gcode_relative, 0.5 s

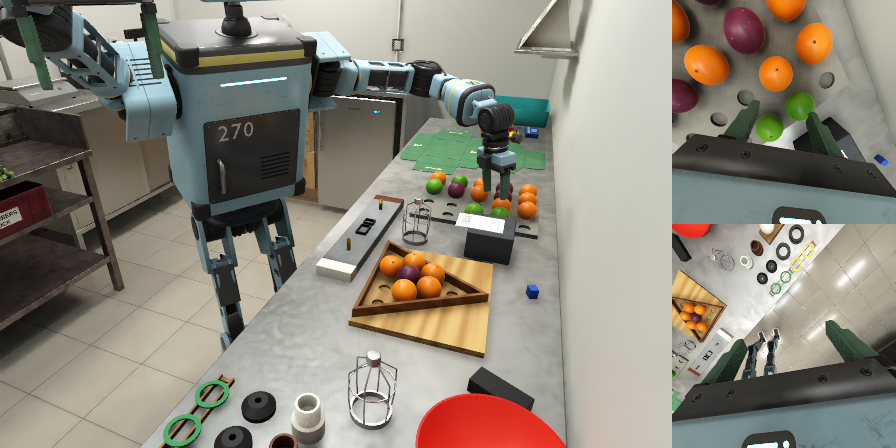R 529 -372 517, 9 0 -100, 0 -100 0, 110. L 428 571 97, 12 9 -99, 96 -28 9, 66. Base. Camera 1134 -448 608, -73 49 -47, 56 83 0

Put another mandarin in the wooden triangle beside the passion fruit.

T2 G91 G1 X-11.5 Y33.8 Z-11.0 A0.3 B-0.4 C-0.7 S66.2
